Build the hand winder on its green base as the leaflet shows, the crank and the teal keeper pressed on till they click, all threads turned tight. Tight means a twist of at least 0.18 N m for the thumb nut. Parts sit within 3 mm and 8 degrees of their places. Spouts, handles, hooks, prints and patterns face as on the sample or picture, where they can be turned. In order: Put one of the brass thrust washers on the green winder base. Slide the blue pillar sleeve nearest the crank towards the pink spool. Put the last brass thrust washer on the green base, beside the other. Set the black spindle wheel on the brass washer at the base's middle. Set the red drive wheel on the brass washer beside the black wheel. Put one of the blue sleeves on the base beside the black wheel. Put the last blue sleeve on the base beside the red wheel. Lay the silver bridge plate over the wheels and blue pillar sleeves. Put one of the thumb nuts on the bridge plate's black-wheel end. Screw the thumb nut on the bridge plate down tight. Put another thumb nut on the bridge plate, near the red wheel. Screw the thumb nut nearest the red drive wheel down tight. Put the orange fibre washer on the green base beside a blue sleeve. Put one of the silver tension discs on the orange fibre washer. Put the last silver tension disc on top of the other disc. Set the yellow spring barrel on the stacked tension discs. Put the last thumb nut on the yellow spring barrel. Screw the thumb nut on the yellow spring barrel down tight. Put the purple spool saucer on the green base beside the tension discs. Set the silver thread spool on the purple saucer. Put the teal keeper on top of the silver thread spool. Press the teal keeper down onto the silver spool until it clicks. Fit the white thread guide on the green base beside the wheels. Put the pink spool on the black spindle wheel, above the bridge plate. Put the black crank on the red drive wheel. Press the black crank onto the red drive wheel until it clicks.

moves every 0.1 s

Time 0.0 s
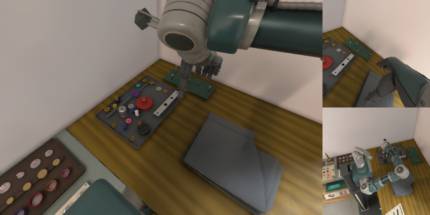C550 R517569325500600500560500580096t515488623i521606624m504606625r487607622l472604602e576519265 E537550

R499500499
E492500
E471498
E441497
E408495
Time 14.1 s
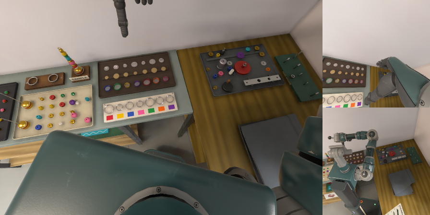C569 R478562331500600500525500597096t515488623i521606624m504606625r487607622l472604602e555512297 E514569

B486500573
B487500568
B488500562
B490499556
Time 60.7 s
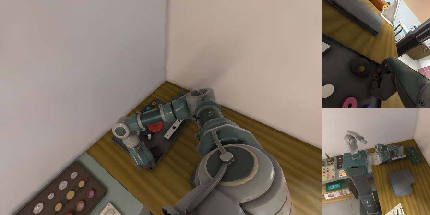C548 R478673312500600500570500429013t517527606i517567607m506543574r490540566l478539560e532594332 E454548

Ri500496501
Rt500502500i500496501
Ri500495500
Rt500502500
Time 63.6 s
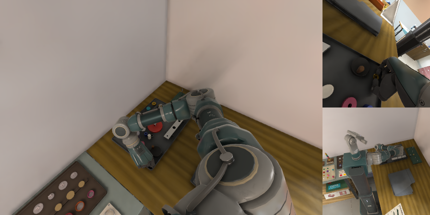C548 R478673312500600500570500429006t517533606i518562607m506544565r490542557l478541552e532594332 E454548

R500494499t501506498i501494497
R500485499t501507498i501492497
R500472499t501508497
R501461499500501500500t501509496i502491496
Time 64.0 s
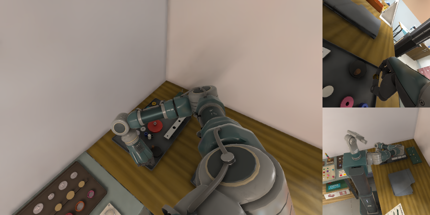C548 R479665312500600500570500429006t518532606i518562608m506544565r490542557l478541552e534592333 E454548

R504455503500506500500t501511495i502490495m500500499e514478507
R508457506500510500500r500501499e519476506
R507473505500508500500l500500499
R503490501
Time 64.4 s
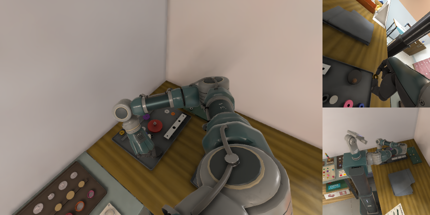C548 R481650314500600500562501422006t518532607i518561608m507544564r490543557l478542552e540583335 E454548

hold
hold
hold
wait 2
R501501499
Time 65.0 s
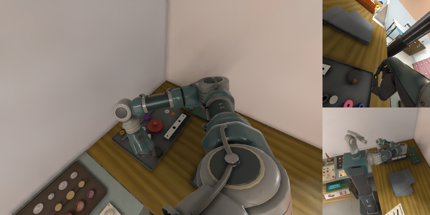C548 R481651314500600500562500422006t518532607i518561608m507544564r490543556l478541551e540583335 E454548

hold
R500500499
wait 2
Re501505498
Re502512495
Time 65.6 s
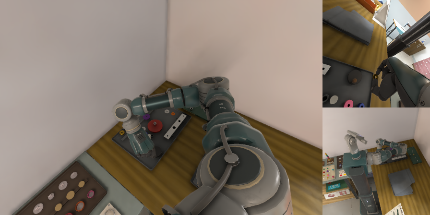C548 R481651314500600500562500422006t518532607i518561608m507544564r490543556l478541551e540584334 E454548

Re503518492
Re503521490
Re503522489
Re502522489
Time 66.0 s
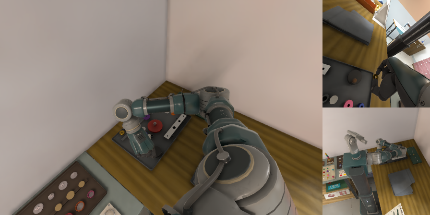C548 R481651314500600500562500422006t518532607i518561608m507544564r490543556l478541551e542592331 E454548

Re501522488
Re500522487
Re500516490
hold
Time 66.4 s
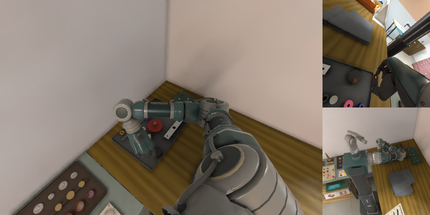C548 R481651314500600500562500422005t518532607i518561608m507544564r490543556l478541551e542601326 E454548

R500499499
hold
hold
R506495505500507499500e510487505
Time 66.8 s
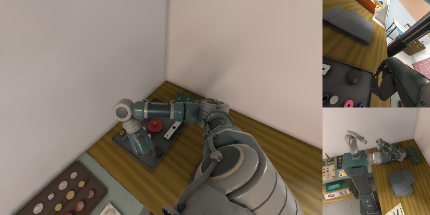C548 R481651314500600500562500422005t518532607i518561608m507544564r490543556l478541551e542601326 E454548

R513490511500515499500e521473509
R517491515500520500500e528469508
R517495514500520501500e527476503
R516497514500520500500
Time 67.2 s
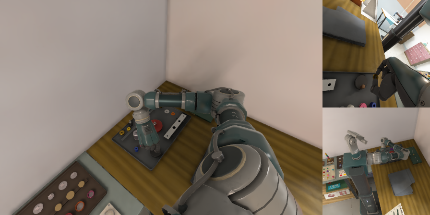C548 R487648321500600500538500407005t518532607i518561608m507544564r490543556l478541551e551591328 E454548

R515498514500520500500
R515499515500520500500
R516500514500519501500
R516500514500519501500
